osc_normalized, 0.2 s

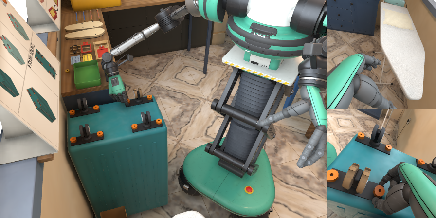R 290 -503 730, -19 16 -97, 69 72 -2, 17, tips 16 24 124, 15 68 126, 6 44 68, -10 40 60, -22 40 54. L 483 211 1109, 59 -40 -70, -37 -91 21, 96, tips 15 12 123, 21 -106 124, 4 -106 125, -13 -107 122, -28 -104 102. Base. Camera 944 232 1568, -58 -45 -68, -60 80 -2

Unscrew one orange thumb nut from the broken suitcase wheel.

[-0.003, -0.002, 0.003, 0.012, -0.002, -0.669, 0.66, 0.000, 0.009, 0.000, 0.001, -0.013, 0.000, 0.000, -0.006, 0.028, 0.001, 0.003, 0.026, 0.001, -0.006, 0.022, 0.000, 0.000, 0.000, 0.000, 0.000, 0.000, -1.00, 0.000, 0.000, 0.000, 0.000, 0.000, 0.000, 0.000, 0.000, 0.000, 0.000, 0.000, 0.000, 0.000, 0.000, 0.000, 0.000, 0.000, 0.000]
